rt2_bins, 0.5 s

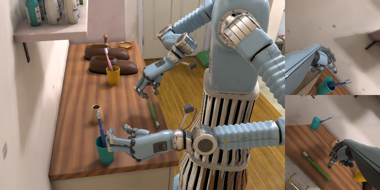R 323 112 100, -4 -7 -100, 87 49 -7, 28, tips 16 67 127, 26 111 127, 7 111 127, -9 63 72, -21 60 63. L 359 465 191, 75 -65 -11, -66 -76 1, 28, tips 16 -67 126, 26 -111 127, 7 -111 128, -9 -63 71, -21 -60 62. Camera 172 1079 740, 16 -82 -55, -98 -19 0

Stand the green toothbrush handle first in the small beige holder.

0 114 140 82 134 132 98 189 128 128 128 128 128 128 128 128 128 128 128 128 128 128 128 128 128 128 128 128 128 189 128 128 128 128 128 128 128 128 128 128 128 128 128 128 128
